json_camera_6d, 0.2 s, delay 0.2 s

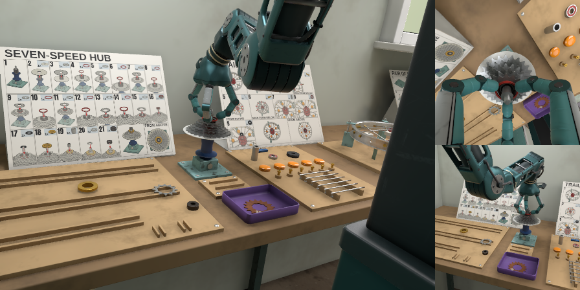R -18 -65 931, -7 94 35, 76 27 -59, 34, tips 0 -26 136, 20 12 137, -24 14 136. Base. Camera 367, 11 -94 -32
{"arm": {"position": [-0.018, -0.065, 0.931], "rotation": [0.643, -0.224, 0.732, 0.763, 0.272, -0.587], "gripper": 0.034, "thumb": [0.000, -0.026, 0.136], "index": [0.020, 0.012, 0.137], "middle": [-0.024, 0.014, 0.136]}, "base": [0.000, 0.000, 0.000]}

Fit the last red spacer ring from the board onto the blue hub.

{"arm": {"position": [-0.020, -0.071, 0.928], "rotation": [0.645, -0.259, 0.719, 0.763, 0.258, -0.592], "gripper": 0.020, "thumb": [0.000, -0.020, 0.133], "index": [0.011, 0.006, 0.131], "middle": [-0.016, 0.008, 0.132]}, "base": [0.000, 0.000, 0.000]}
